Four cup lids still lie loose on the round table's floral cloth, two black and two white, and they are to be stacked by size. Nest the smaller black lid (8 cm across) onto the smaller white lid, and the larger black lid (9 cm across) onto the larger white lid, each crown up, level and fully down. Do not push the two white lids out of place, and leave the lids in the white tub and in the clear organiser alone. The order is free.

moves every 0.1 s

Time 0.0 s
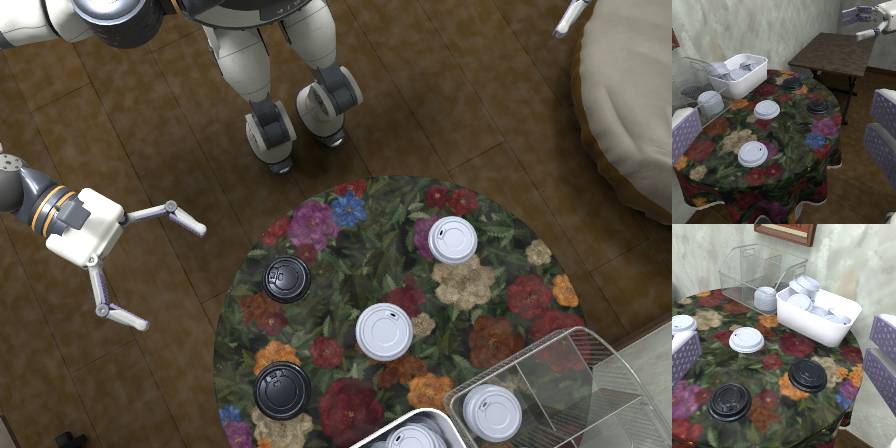C579 R449680266586521453455488412120e354671343 L549662345452522415413504550120e580682453

hold
Re500494501
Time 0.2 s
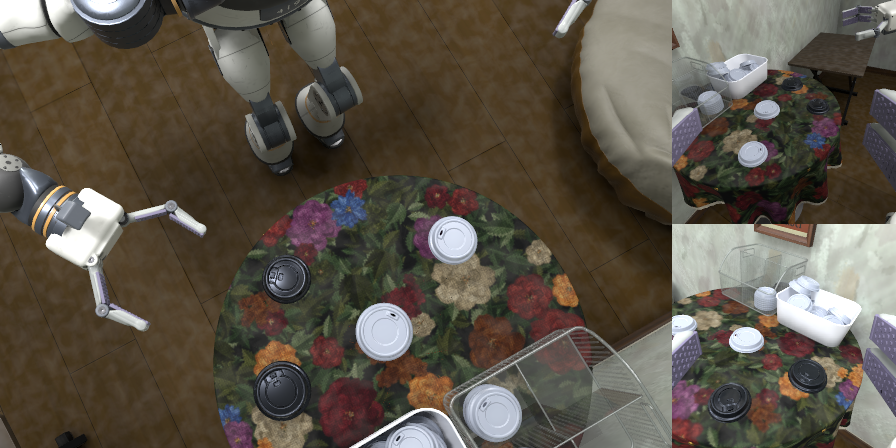C579 R449680266586521453455488412120e354671343 L549662345452522415413504550120e580682453

Re501485501
Re502480501
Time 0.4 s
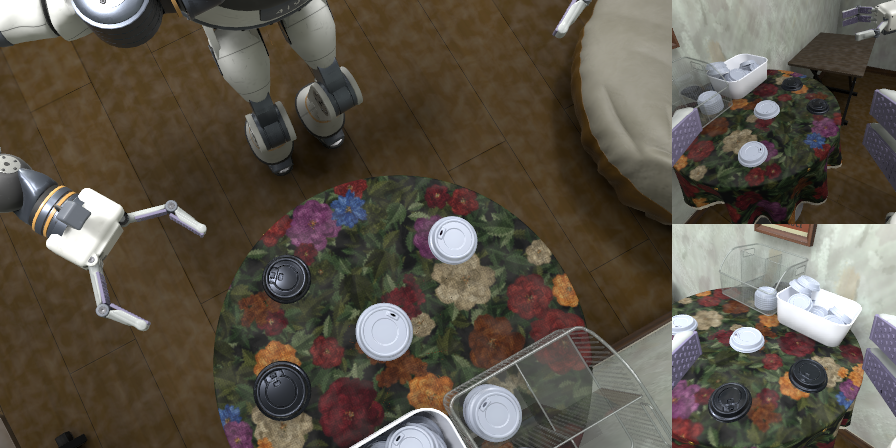C579 R449680266586521454455488411120e354668343 L549662345452522415413504550120e580682453

Re502478502
Re503480501
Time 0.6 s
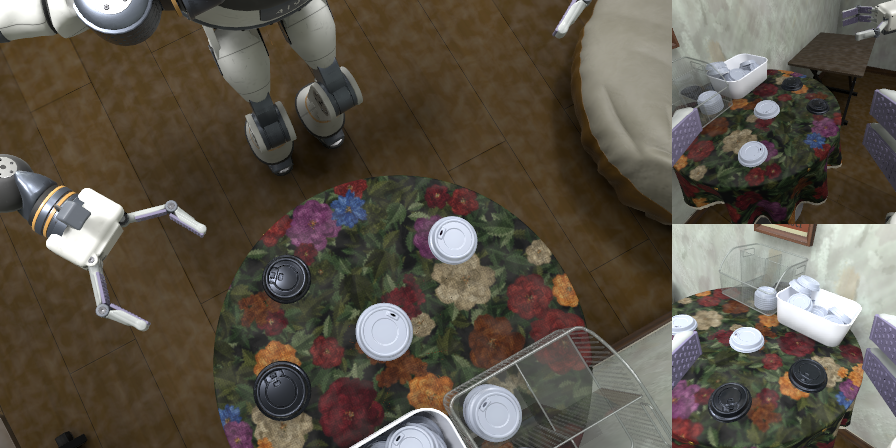C579 R449680266586521454455488411120e354664344 L549662345452523415413504550120e580682453

Re503482501
Re503483501
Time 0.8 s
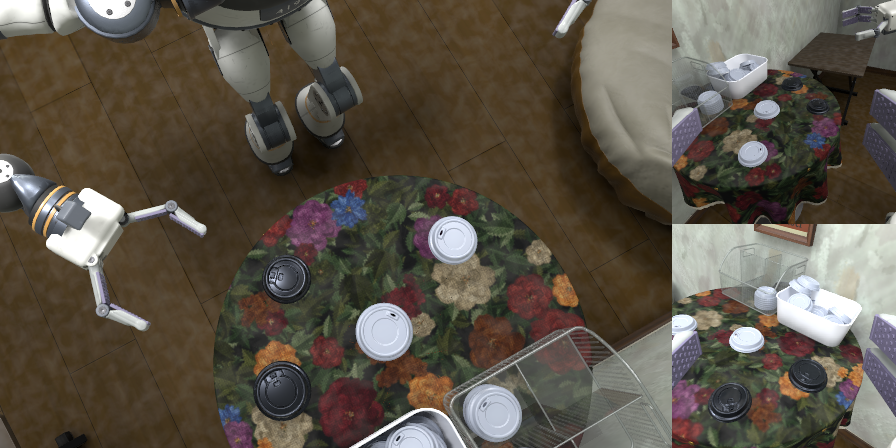C579 R449680266586521453455488411120e355660344 L549662345452523415413504550120e580682453

Re504483500
Re504483500
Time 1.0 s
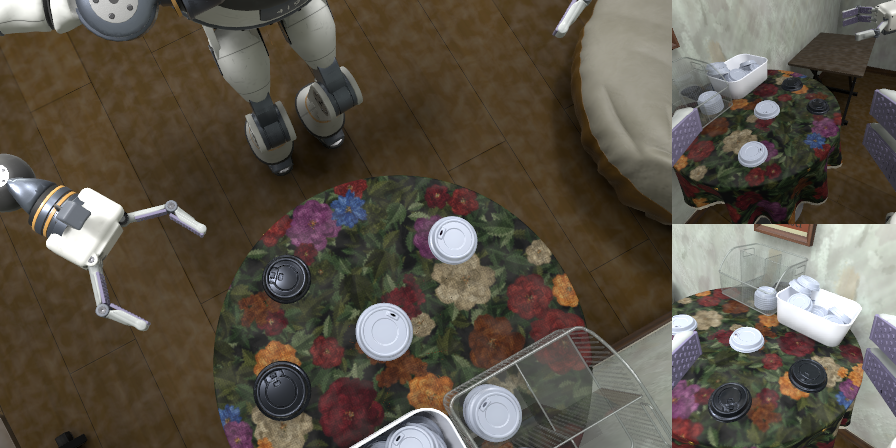C579 R449680266586521453455488411120e356657344 L549662345452523415413504550120e580682453

Re505483500
Re506482500
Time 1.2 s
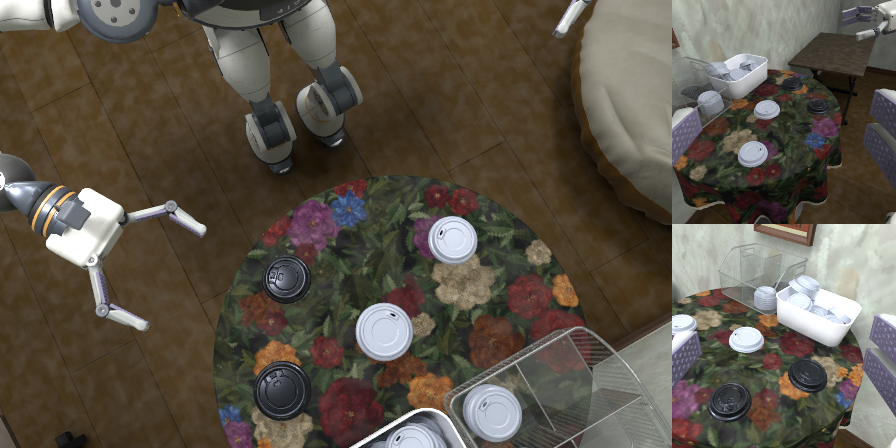C579 R449680266586521453455488412120e357653344 L549662345452523415413504550120e580682453

Re507481499
Re508479499
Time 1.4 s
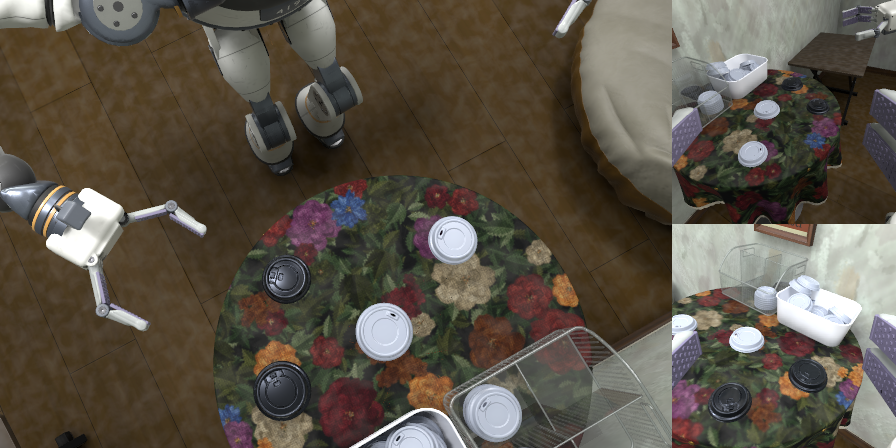C579 R449680266586521454455488411120e358649344 L549662345452523415413504550120e580682453

Re510477498
Re513474497
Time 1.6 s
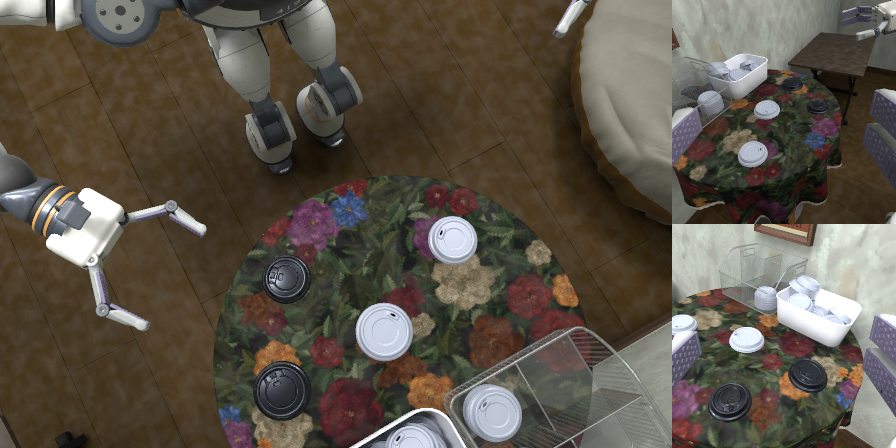C579 R449680266586521454455488411120e360645343 L549662345452523415413504550120e580682453

Re516470496
Re521467495
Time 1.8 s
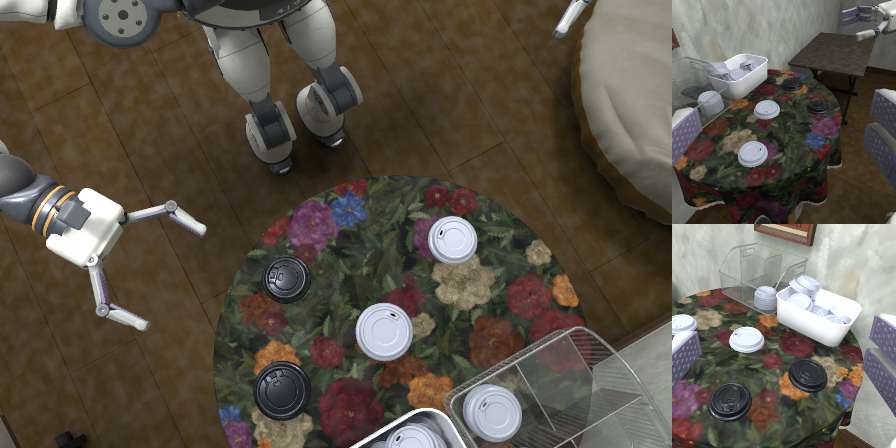C579 R449680266586521453455488411120e363639343 L549662345452523415413504550120e580682453

Re527463493
R503505502501500502500e522474492
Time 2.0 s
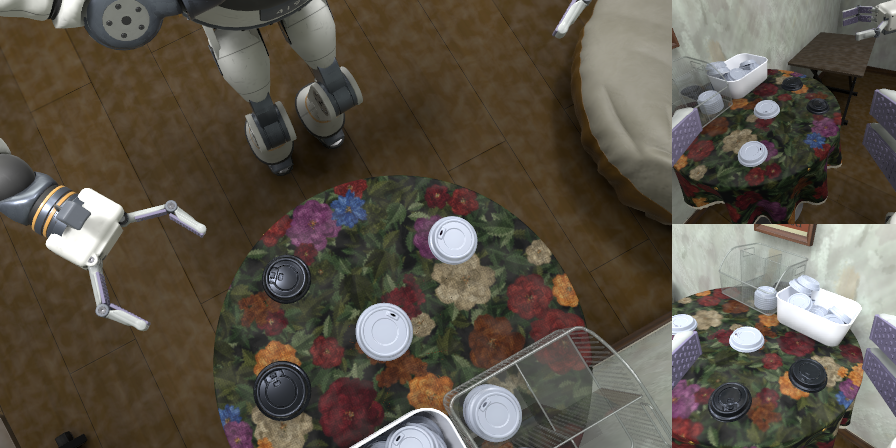C579 R449680266586522453455488412120e368632341 L549662345452523415413504550120e580682453

R508513504502500504500e506494493
R514525508503499507500e495510490
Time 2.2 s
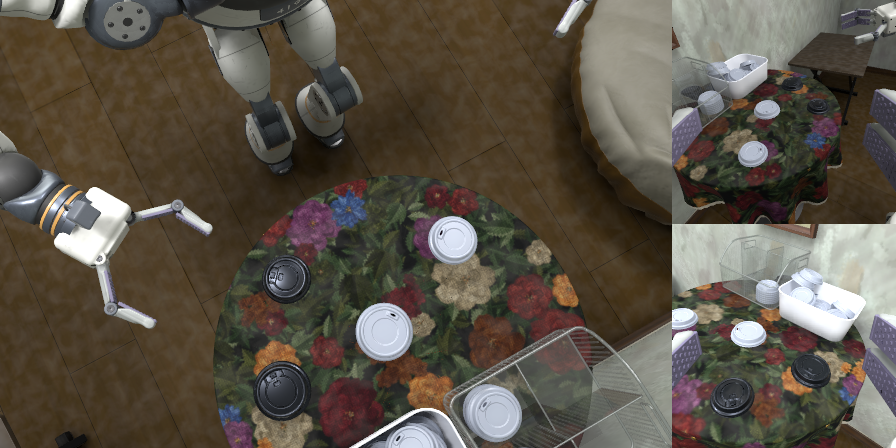C579 R451683267585525454456488411120e371629340 L549662345452523415413504550120e580682453

R521535512505499511500e491518485
R525541513506499514500
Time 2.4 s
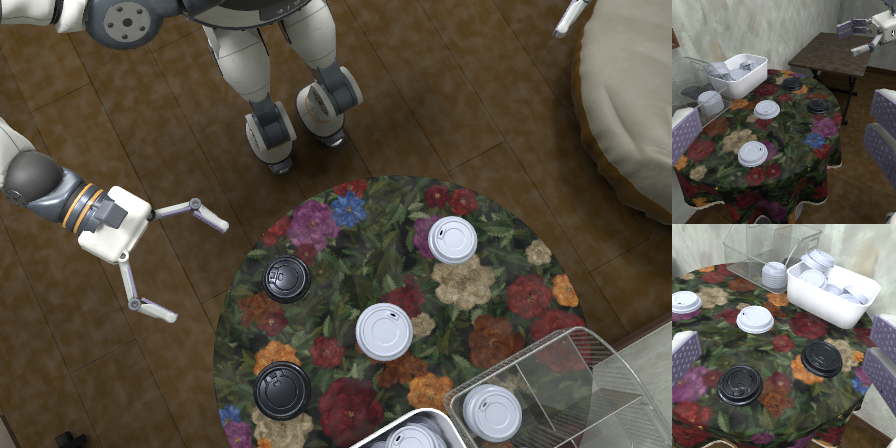C579 R455691270583534456457487410120e369633337 L549662345452523415413504550120e580682453

R526544514507499515500
R526546514507498515500
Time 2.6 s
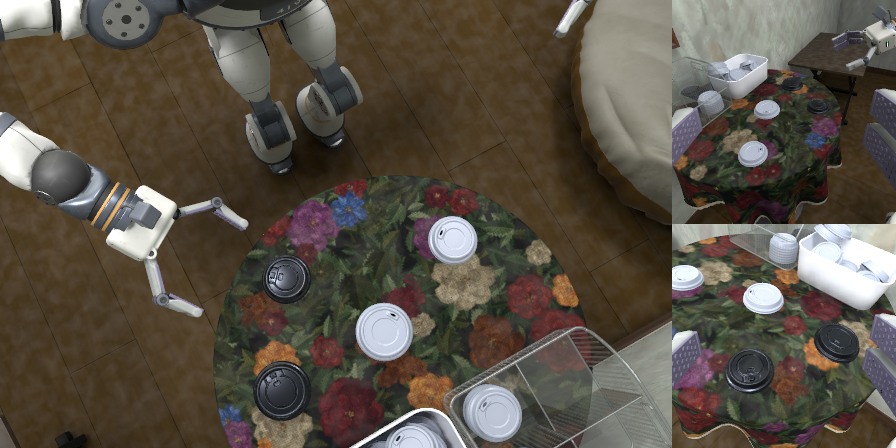C579 R460700273580544458459487410120e364644332 L549662346452522415413504550120e580682453

R527547514507497515500e490584463
R525543509506498514500e506568461
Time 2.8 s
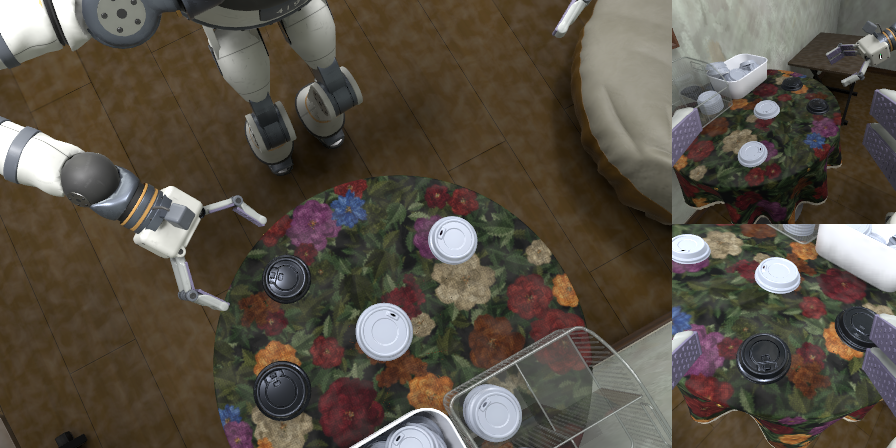C579 R466709275575553462463487408120e361662325 L549662345452523415413504550120e580682453

R522538506506499513500
R516529503504499510500
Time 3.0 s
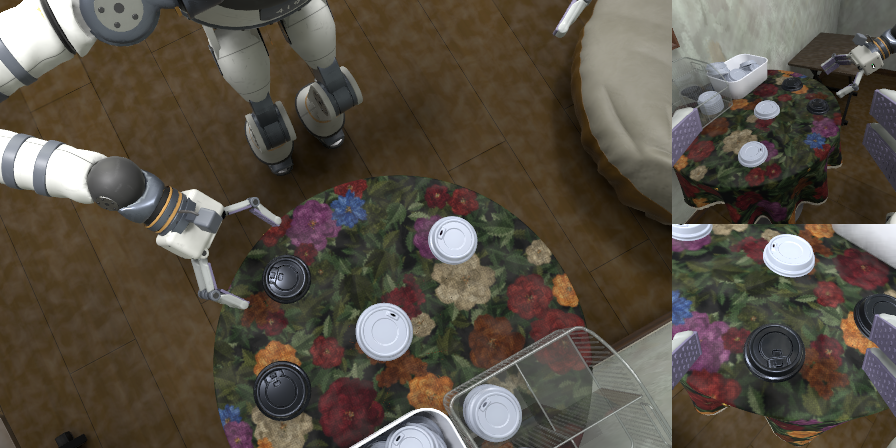C579 R470716276571561464464488407120e364673318 L549662345452523415413504550120e580682454

R510522501
R505512500
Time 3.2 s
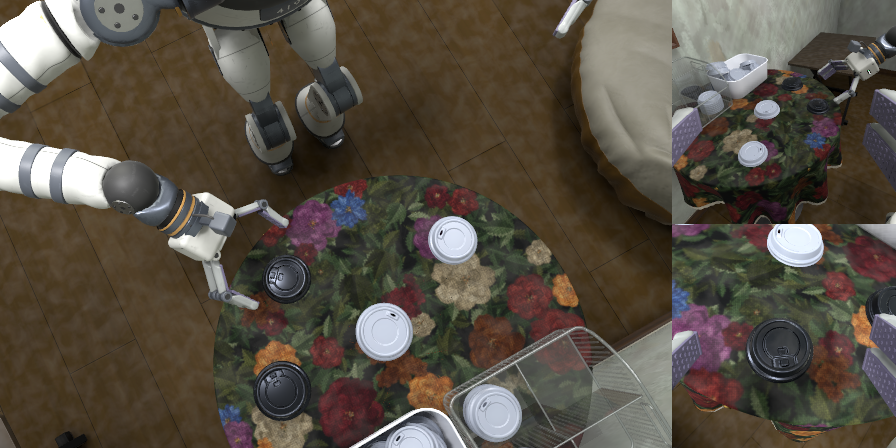C579 R472720276570563465465487407120e366678314 L549662345452523415413504550120e580682454

hold
hold
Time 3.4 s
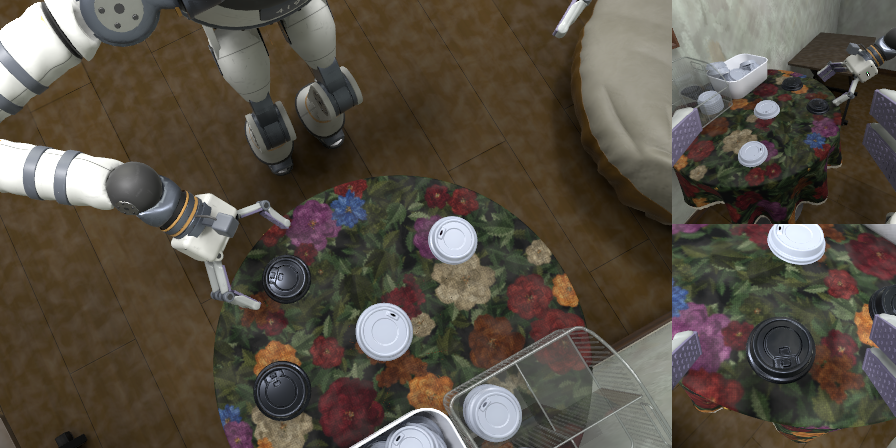C579 R472721276570563465465487407120e367679313 L549662345452523415413504550120e580682454

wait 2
R501501499500500500476
R505510497
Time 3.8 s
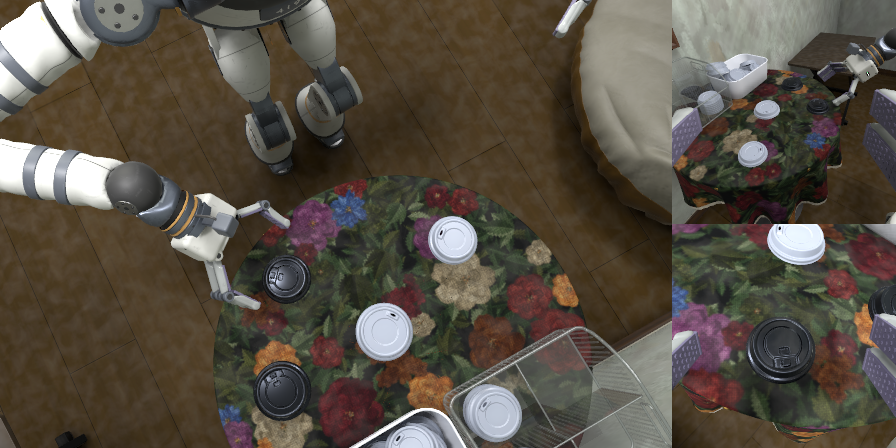C579 R472721276570563465465487407120e367679313 L549662345452523415413504550120e580682454

R509519495
R510525494
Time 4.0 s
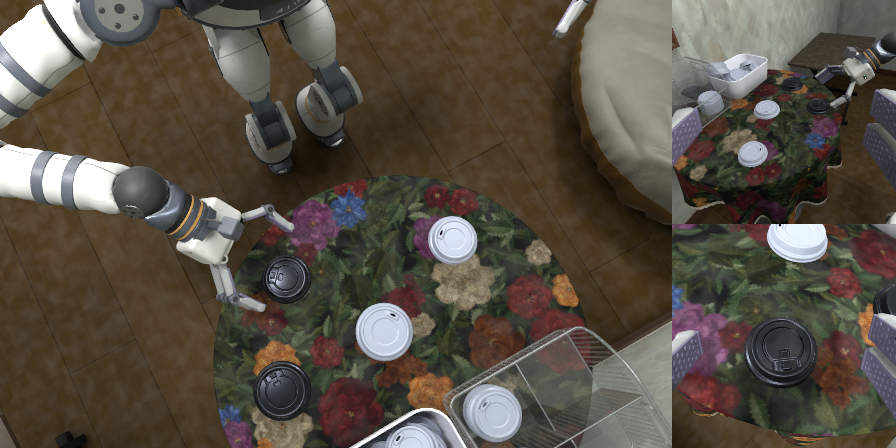C579 R474725275570563465465487407112e369682312 L549662345452523415413504550120e580682454

R509525494
R507521496
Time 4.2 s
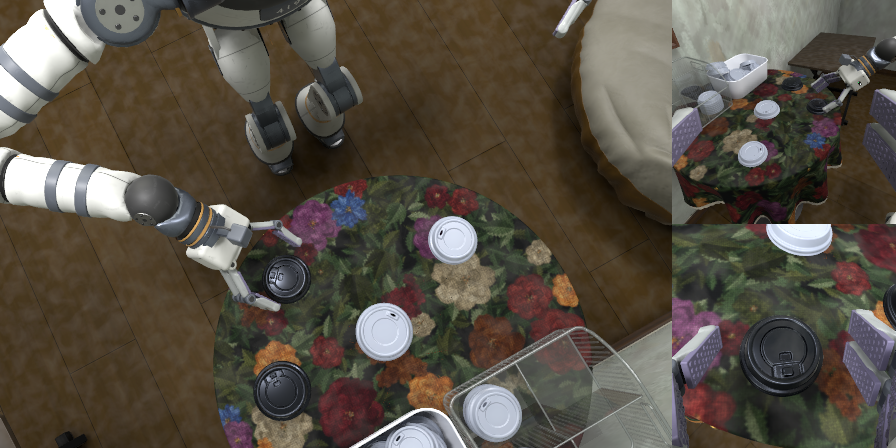C579 R476730274570563466465488407096e371686310 L549662345452523415413504550120e580682454

R504514498
R501507500
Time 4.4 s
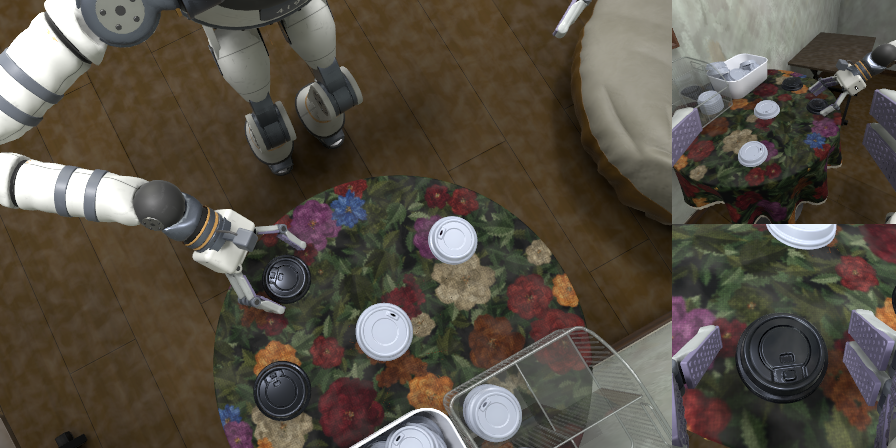C579 R477732273570563465465487407096e372688309 L549662345452523415413504550120e580682454

R500503500
R500500500
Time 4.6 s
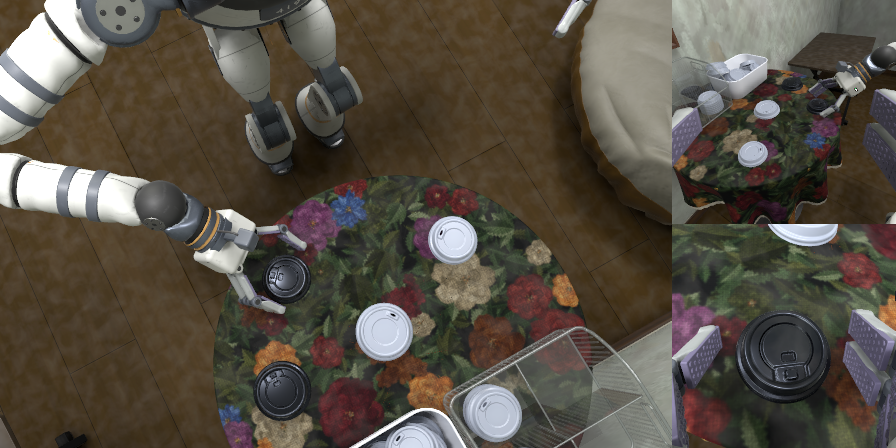C579 R477734273570563465465487407096e372688309 L549662345452523415413504550120e580682454

R500500500500500500478
hold
hold
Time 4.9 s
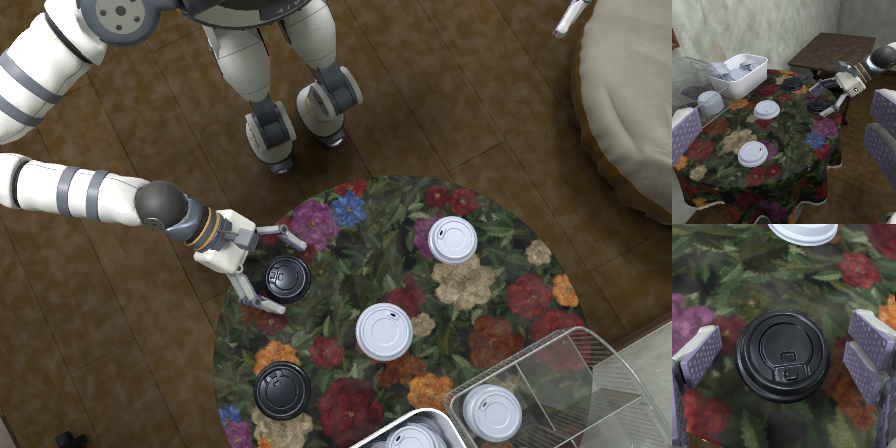C579 R477734273570563465465487407096e372688309 L549662345452523415413504550120e580682454

hold
hold
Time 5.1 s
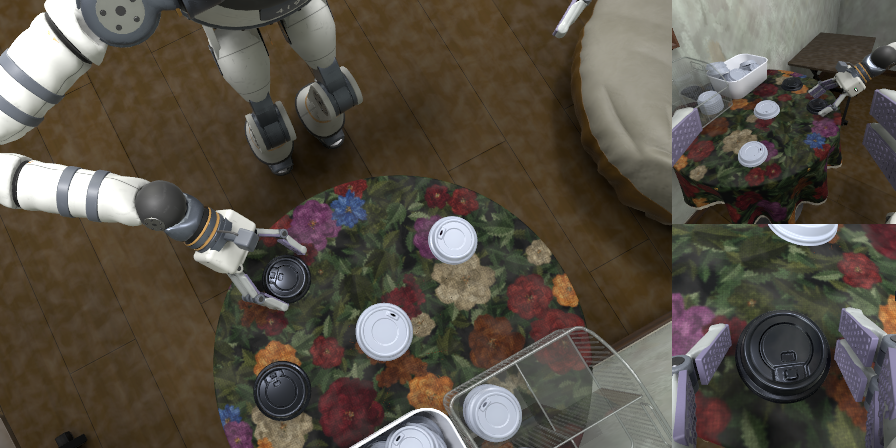C579 R477734273570563465465487407075e372688309 L549662345452523415413504550120e580682454

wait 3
R500501500
R500503500
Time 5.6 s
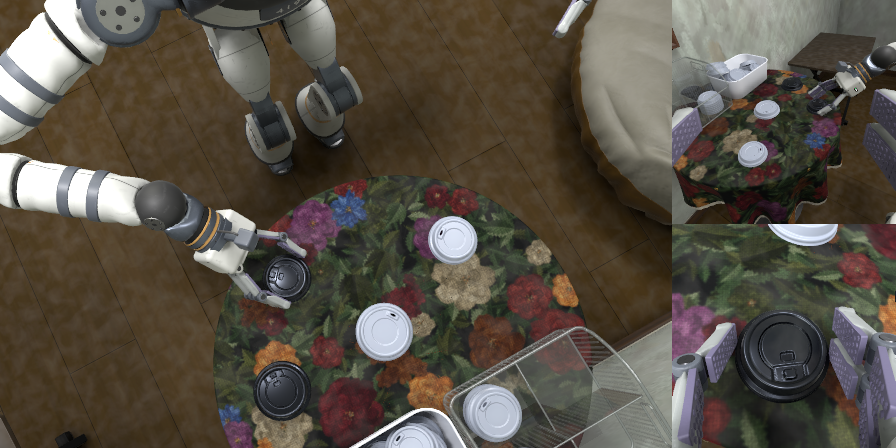C579 R477734273570563465465487407074e372688309 L549662345452522415413504550120e580682454

hold
R500504500
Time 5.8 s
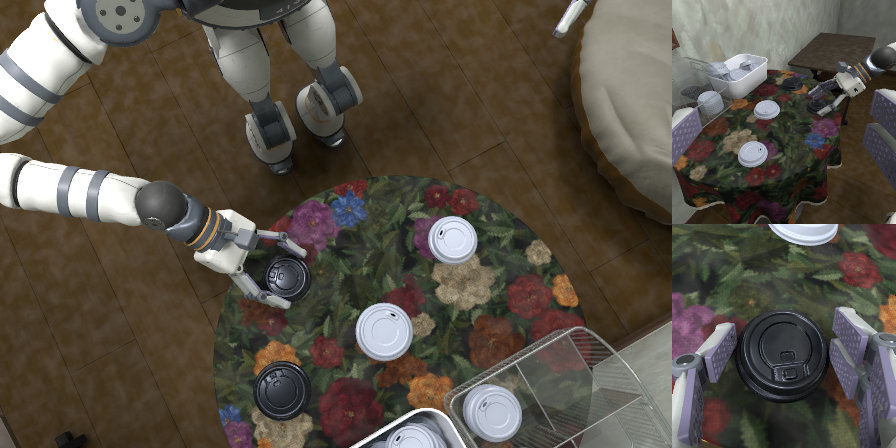C579 R477734273570563465465487407075e372688309 L549662346452522415413504550120e580682454

hold
R500501500
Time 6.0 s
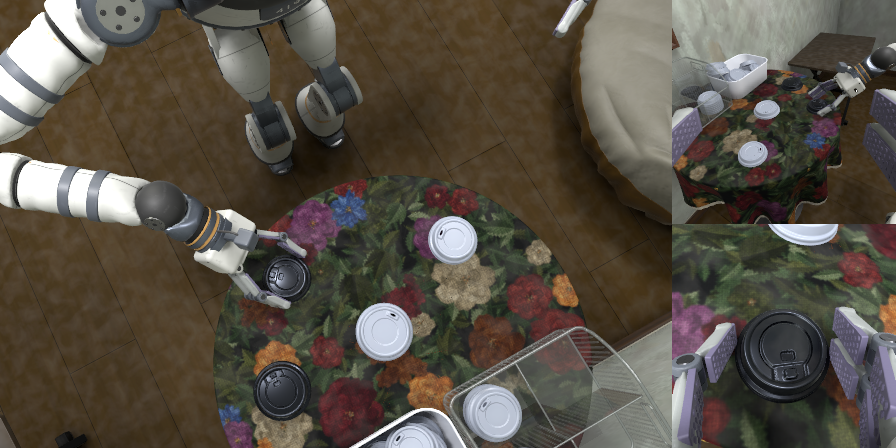C579 R477734273570562465465487407075e372688309 L549662346452522415413504550120e580682454

R500493500
R502483500
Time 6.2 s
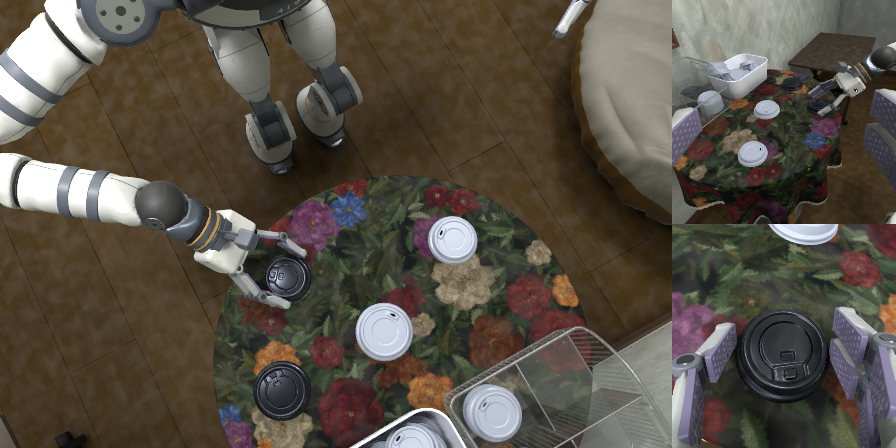C579 R477734273570563465465487407075e372688309 L549662345452523415413504550120e580682454

R511471502500496500500
R523468505500492500500
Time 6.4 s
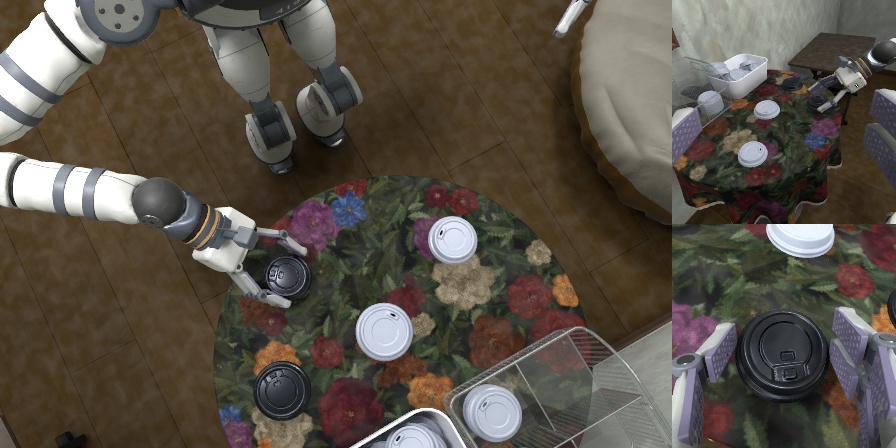C579 R478728274570563466466487407074e372687308 L549662346452522415413504550120e580682454

R540475509500488500500
R552487513500486500500
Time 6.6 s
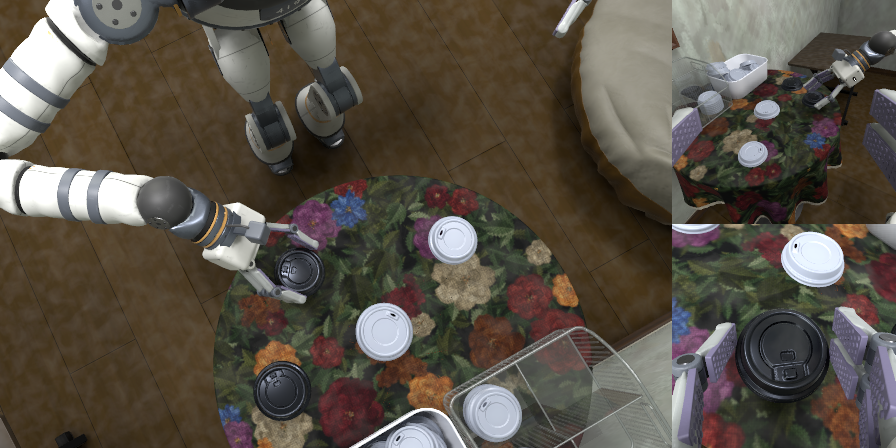C579 R485722275572563472474487404074e377689304 L549662346452523415413504550120e580682454

R559496515500484500500
R560500515500484500500
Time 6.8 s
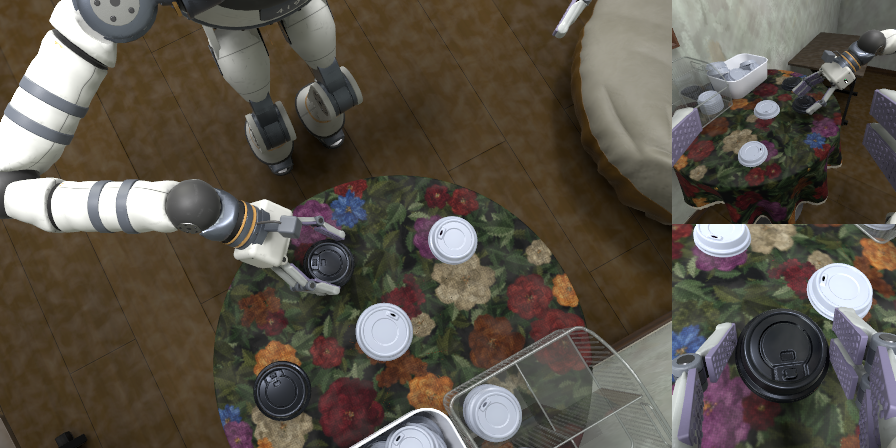C579 R497721278575563480485488402074e387694297 L549662345452523415413504550120e580682454

R559503515500485500500e555519478
R559505515500485499500e556517483
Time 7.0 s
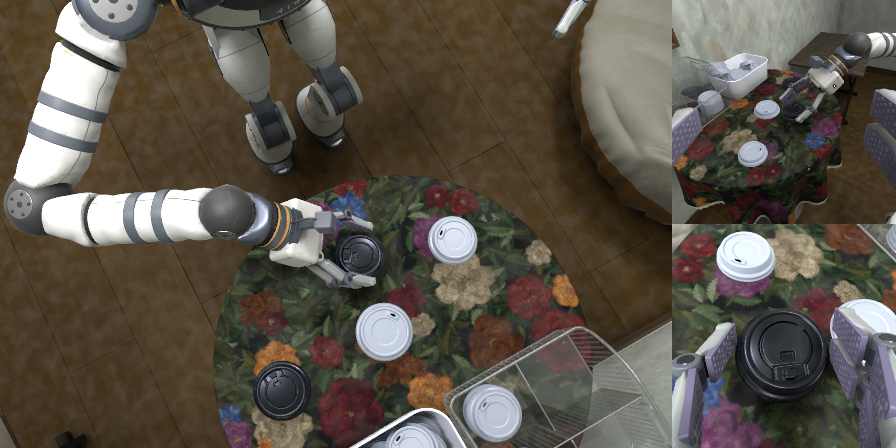C579 R509722281576564489495488401074e399697293 L549662345452523415413504550120e580682454

R554507513500487499500
R547507511499489499500
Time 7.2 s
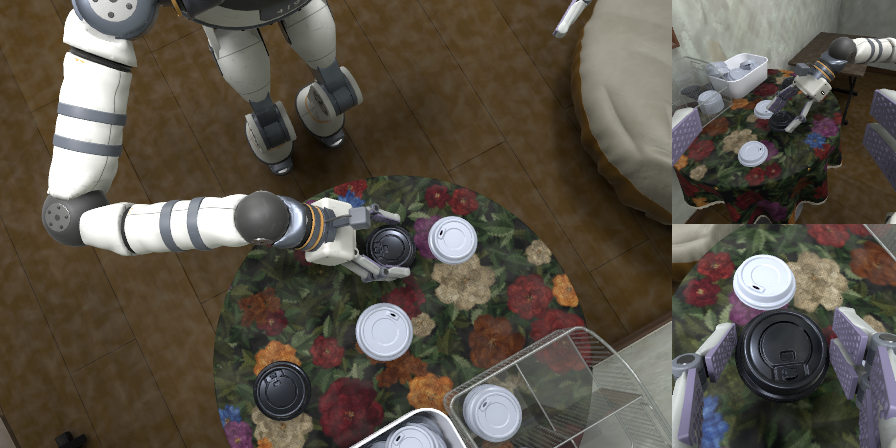C579 R520723284577564497505488401074e410700290 L549662345452523415413504550120e580682453

R534506508499492499500
R522505505500494499500
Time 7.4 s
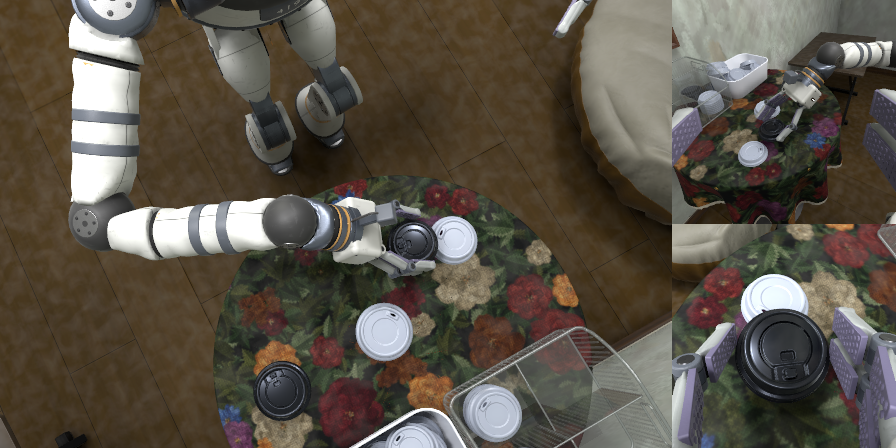C579 R528724287577563501512488401074e417701289 L549662345452523415413504550120e580682453

R511503502
hold
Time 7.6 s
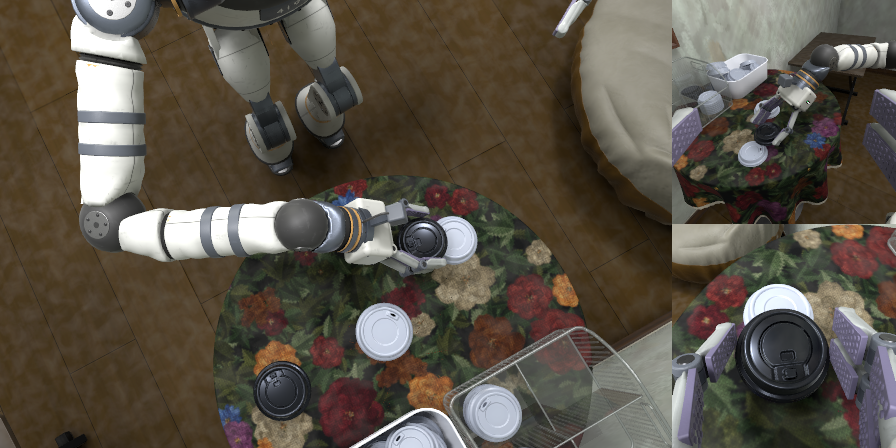C579 R531725287577563504515488402074e420701289 L549662345452523415413504550120e580682453

hold
hold
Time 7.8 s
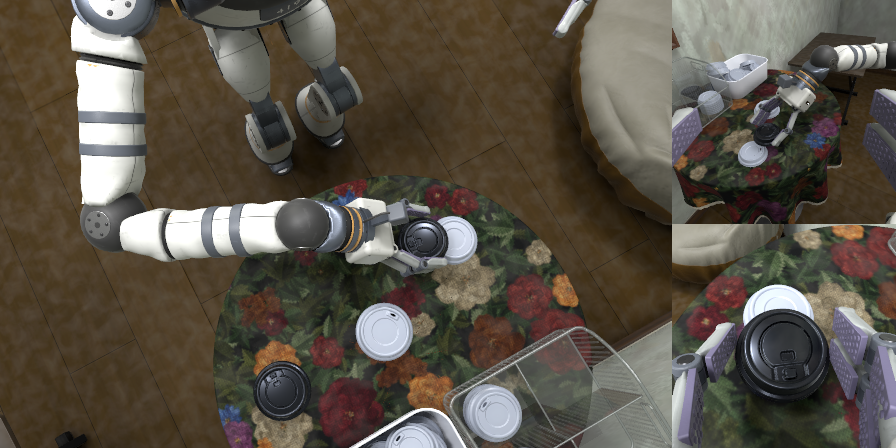C579 R531725287578563504514488402074e420701289 L549662346452523415413504550120e580682454

hold
R509501501
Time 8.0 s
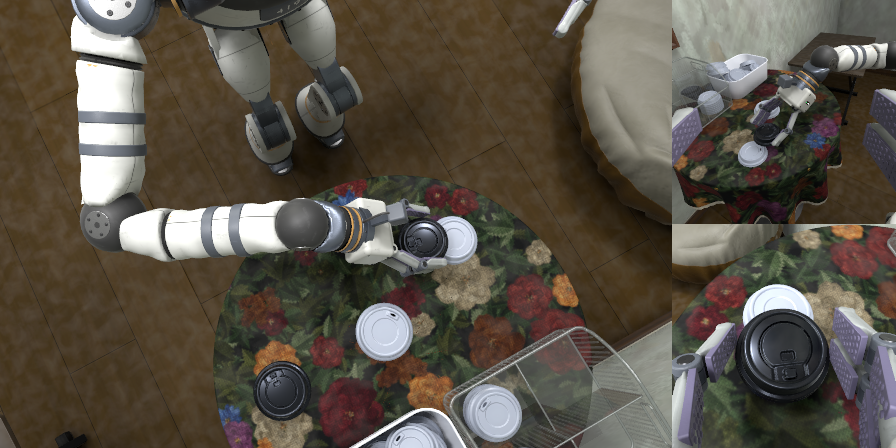C579 R531725287578563503514488402074e420701289 L549662345452522415413504550120e580682454

R519501503
R527502505
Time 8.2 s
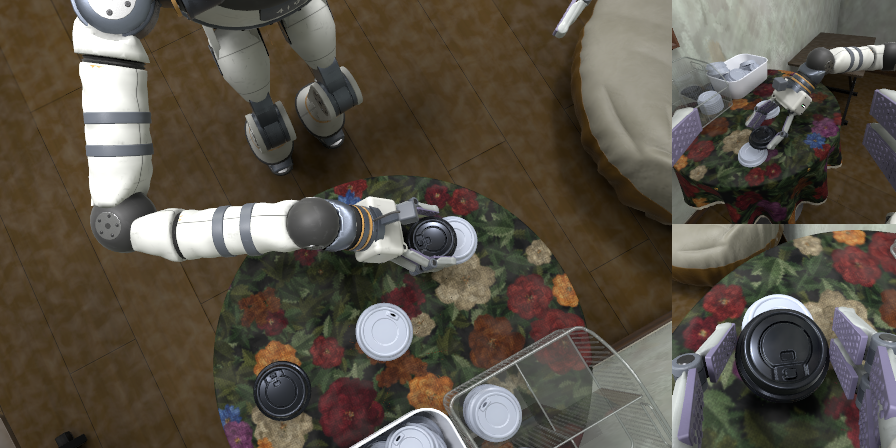C579 R536725288578563504515488402074e423701289 L549662345452523415413504550120e580682453

R527504505e527505502
R522507504e523506503
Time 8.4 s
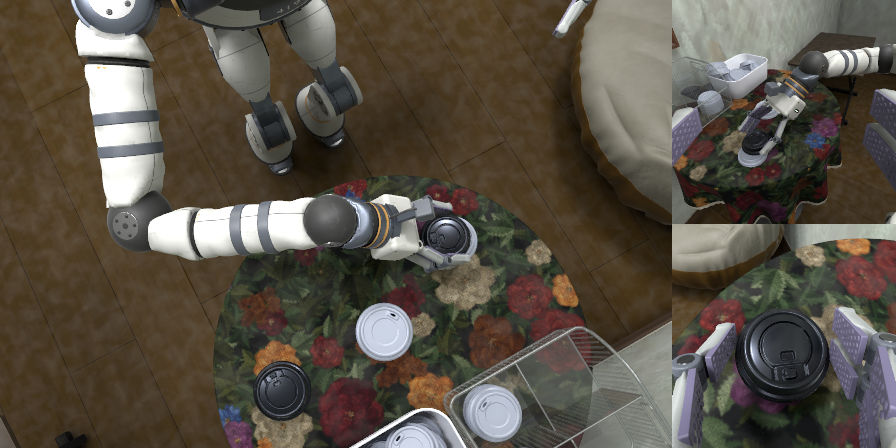C579 R541726289578563504515488402074e429702289 L549662345452523415413504550120e580682453

R516510502e515506504
R508511500e507506503
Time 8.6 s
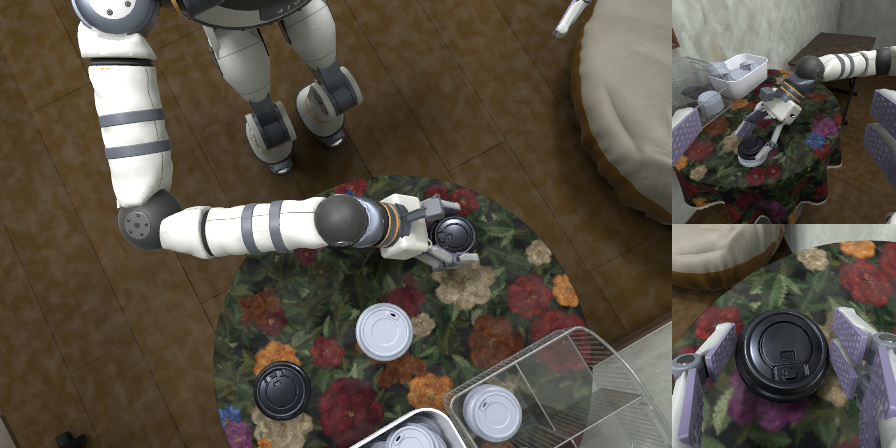C579 R544728289578563504515488402074e432703290 L549662345452523415413504550120e580682453

R503511500
R500510500
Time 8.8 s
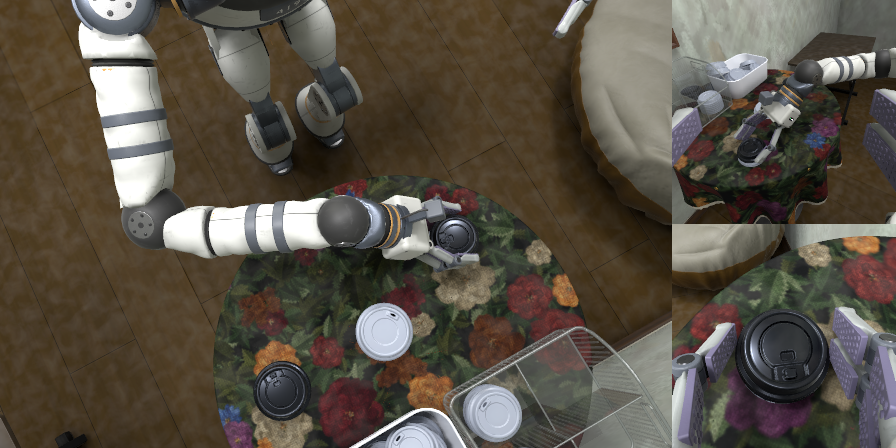C579 R544731290578563504514488402074e433704290 L549662345452523415413504550120e580682453

R500508500
hold
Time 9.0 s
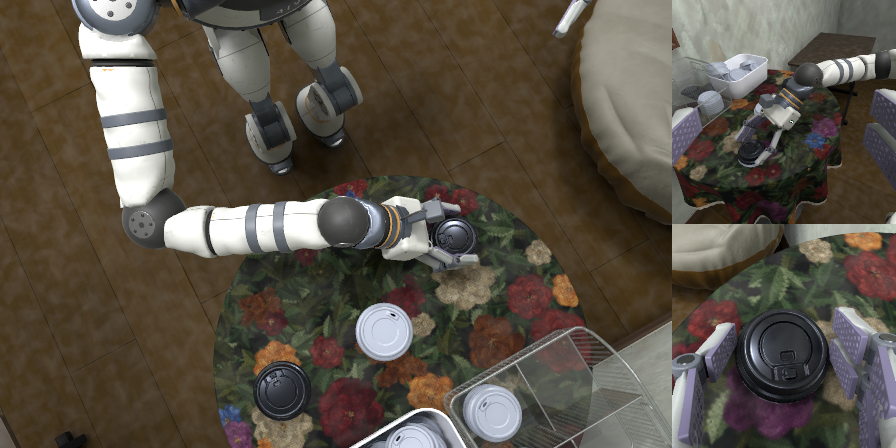C579 R544732290578563503514488402074e433705291 L549662345452523415413504550120e580682453

R499502500500500500521
hold
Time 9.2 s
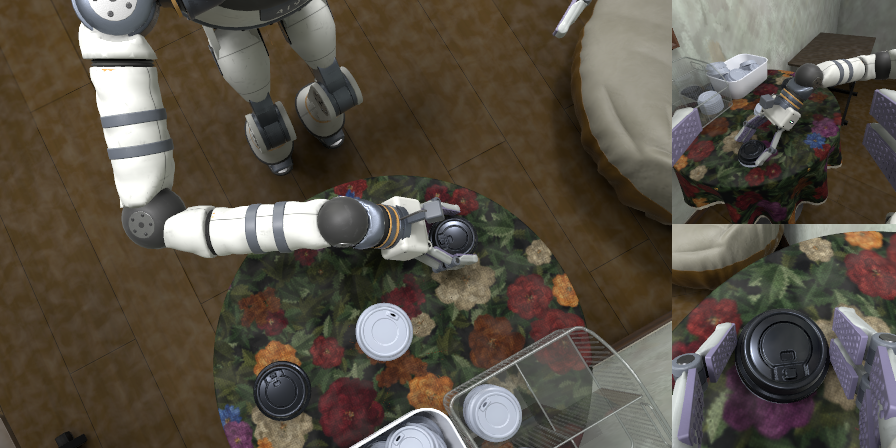C579 R544732289578563503514488402075e433705291 L549662345452522415413504550120e580682453

hold
hold
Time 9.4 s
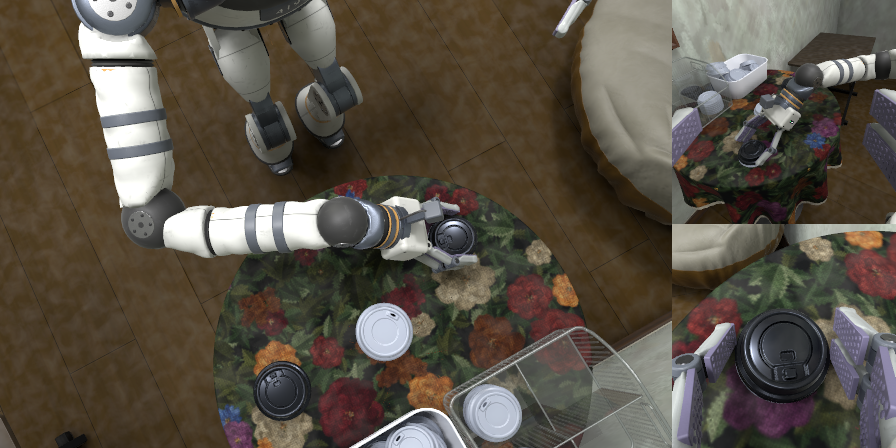C579 R544732290578563504514488402082e432705291 L549662345452522415413504550120e580682453

hold
hold
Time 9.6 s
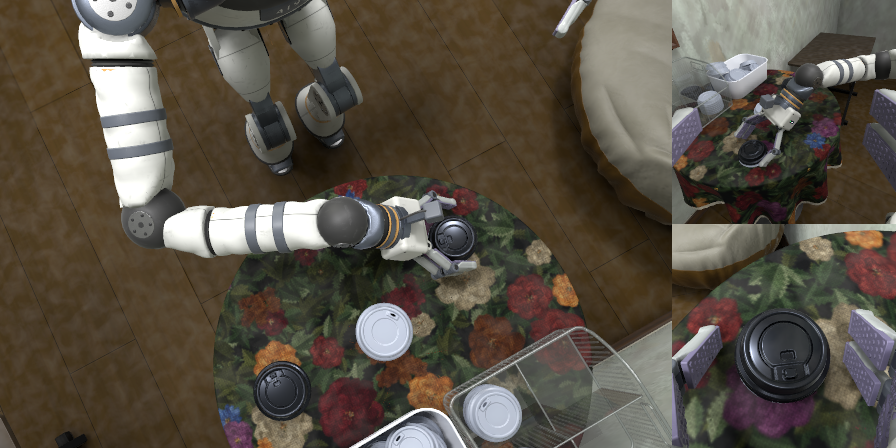C579 R544732289578563504514488402096e432705291 L549662345452523415413504550120e580682453

hold
hold
R500489500
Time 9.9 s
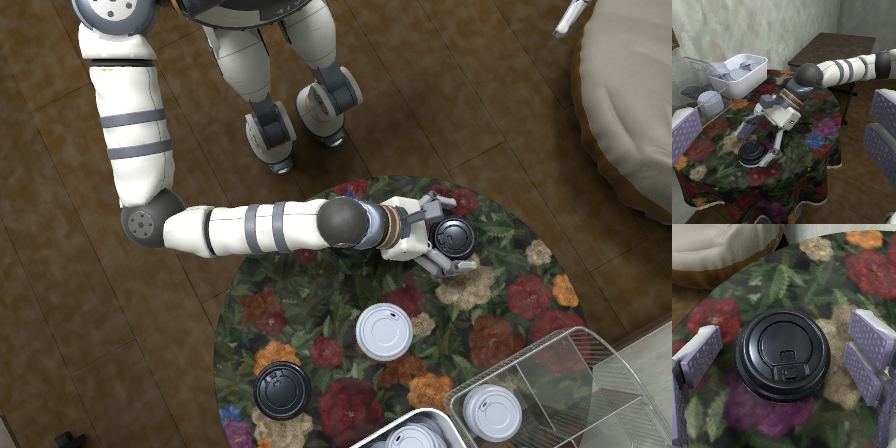C579 R544732290578563504514488402096e432705291 L549662345452523415413504550120e580682453

R499476499500501500514
R491464492499503500500
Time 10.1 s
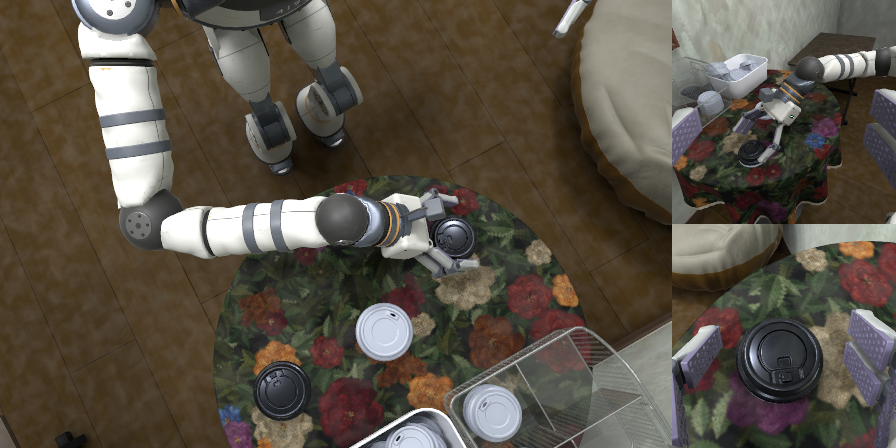C579 R544726289578563503513488402096e432703290 L549662345452522415413504550120e580682453

R480462484500506500500
R467470474500510500500e472487495
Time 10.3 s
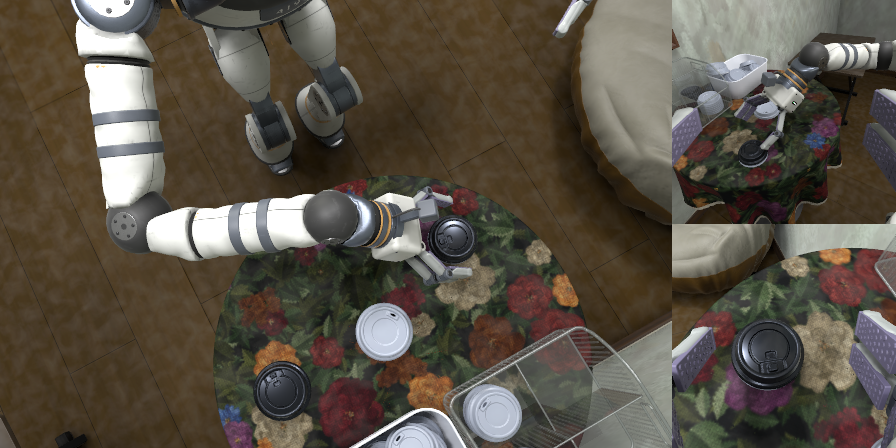C579 R539719285578563499508487401109e430699288 L549662345452522415413504550120e580682453

R458482467500512500500e462493498
R453493464500512499500e457496502
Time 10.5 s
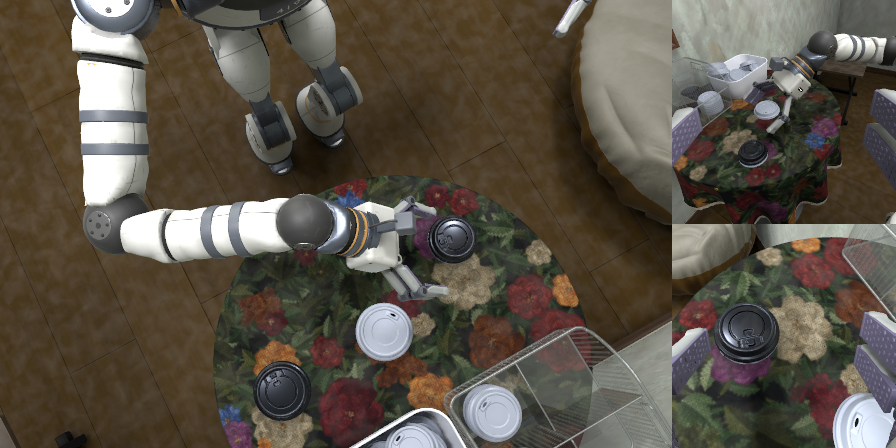C579 R530716278578562492500487401110e422698288 L549662346452522415413504550120e580682454

R452498462501512499500e456496505
R452500462501513499500e457495507
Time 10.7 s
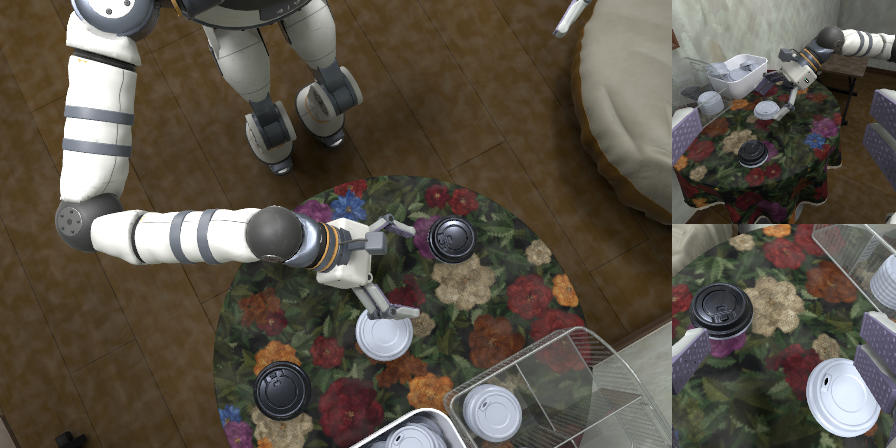C579 R520715271577562485491488401110e413697288 L549662346452522415413504550120e580682454

R451503462501513500500e459495509
R452503462500513500500e462495511
